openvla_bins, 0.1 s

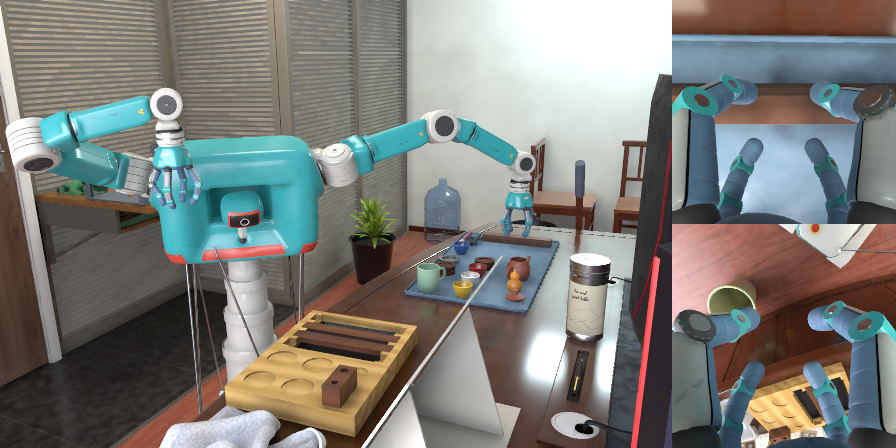R -358 -53 1314, 3 96 27, 100 -1 -8, 51, tips 0 -32 123, 32 0 123, 0 32 123, -32 0 123. L 564 21 1809, 4 96 26, 95 -12 29, 54, tips 0 34 123, 34 0 123, 0 -34 123, -33 0 123. Base. Camera 564, -3 -96 -26

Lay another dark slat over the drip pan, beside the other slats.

128 128 128 128 128 128 103 128 128 128 128 128 128 128 128 128 128 128 128 128 131 129 128 128 129 110 128 128 128 128 128 128 128 128 128 128 128 128 128 128 128
